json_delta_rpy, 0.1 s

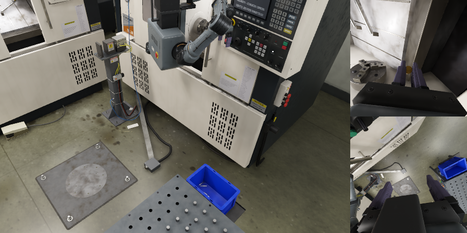R 346 -186 840, 0 0 -100, 0 -100 0, 94. L 516 465 438, 74 47 -48, -45 -20 -87, 18. Base. Camera -588 -1596 1660, 28 68 -68, 93 -37 2

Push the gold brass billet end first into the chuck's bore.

{"left": {"position": {"x": 15.9, "y": 11.8, "z": 4.4}, "rotation": {"roll": -0.1, "pitch": 2.2, "yaw": 1.7}, "grip": 0.00}}
